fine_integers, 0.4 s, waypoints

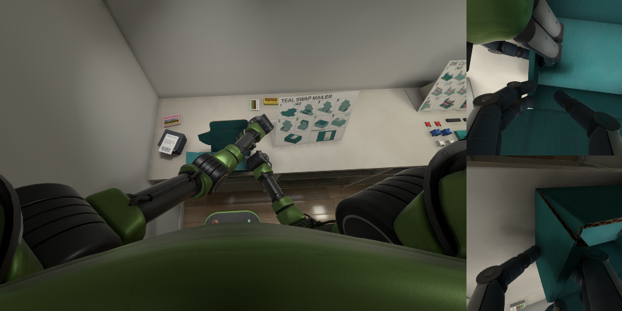R 458 -117 36, 40 32 -86, -16 95 28, 6, tips 0 -12 144, 12 11 145, -12 10 145. L 502 -94 97, 4 -5 -100, -3 100 -5, 24, tips 0 22 145, 12 -19 147, -12 -20 147. Base. Camera 90 -4 978, 39 -2 -92, -6 -100 0
45828,-11743,3622,-1344,26728,4327,570,0,-1218,14405,1151,1091,14549,-1152,1032,14508,50165,-9370,9684,-478,31057,-811,2368,0,2156,14523,1152,-1876,14685,-1152,-1968,14685,0,0,0

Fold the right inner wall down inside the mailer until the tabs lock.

45871,-11839,3349,-1330,26758,4348,0,0,-821,14356,1151,586,14345,-1151,132,14104,49606,-9103,8546,-294,31068,-810,2386,0,2180,14529,1151,-1945,14676,-1152,-1911,14687,-4,1,5
